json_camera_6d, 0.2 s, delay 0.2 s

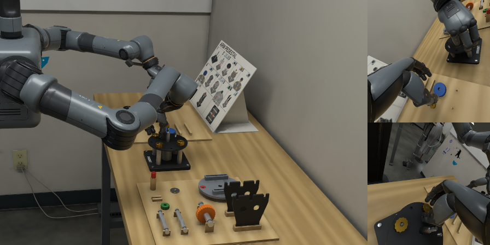R -96 35 1878, -7 91 41, -72 -33 62, 30, tips 17 24 124, 26 70 125, 6 70 125, -13 40 67. L -85 -76 2041, -6 92 39, -90 -22 39, 50, tips 17 -14 123, 27 -80 125, 6 -80 125, -13 -40 66. Base. Camera 1723, 6 -92 -39
{"right": {"position": [-0.096, 0.035, 1.878], "rotation": [-0.696, 0.250, -0.673, -0.715, -0.330, 0.616], "gripper": 0.030, "thumb": [0.017, 0.024, 0.124], "index": [0.026, 0.070, 0.125], "middle": [0.006, 0.070, 0.125], "ring": [-0.013, 0.040, 0.067]}, "left": {"position": [-0.085, -0.076, 2.041], "rotation": [-0.442, 0.325, -0.836, -0.895, -0.222, 0.386], "gripper": 0.050, "thumb": [0.017, -0.014, 0.123], "index": [0.027, -0.080, 0.125], "middle": [0.006, -0.080, 0.125], "ring": [-0.013, -0.040, 0.066]}, "base": [0.000, 0.000, 0.000]}

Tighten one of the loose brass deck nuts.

{"right": {"position": [-0.097, 0.036, 1.878], "rotation": [-0.699, 0.245, -0.672, -0.712, -0.332, 0.619], "gripper": 0.023, "thumb": [0.017, 0.028, 0.124], "index": [0.025, 0.065, 0.125], "middle": [0.006, 0.066, 0.125], "ring": [-0.013, 0.040, 0.067]}, "left": {"position": [-0.084, -0.075, 2.040], "rotation": [-0.442, 0.325, -0.836, -0.895, -0.223, 0.386], "gripper": 0.050, "thumb": [0.017, -0.014, 0.123], "index": [0.027, -0.080, 0.125], "middle": [0.006, -0.080, 0.125], "ring": [-0.013, -0.040, 0.066]}, "base": [0.000, 0.000, 0.000]}
